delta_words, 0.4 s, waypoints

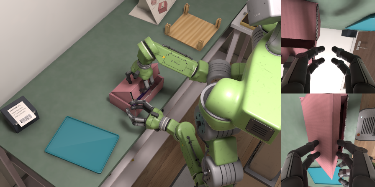R 24 1226 980, -14 99 10, 80 17 -58, 46, tips 19 -31 146, 18 30 146, -18 30 146, -18 -31 146. L -6 1252 856, -87 7 49, -48 8 -87, 17, tips 18 17 146, 18 -17 146, -18 -17 147, -18 17 147. Base. Camera 1365, 2 80 60, 100 -3 0

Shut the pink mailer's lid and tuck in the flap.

R down 6 near 1 tipaway 1 tipleft 2 close 4t500501500i500497500m500496499r500503500 L left 1 down 1 tipaway 0t500500500i500500500m500501499r500500500 B500500500
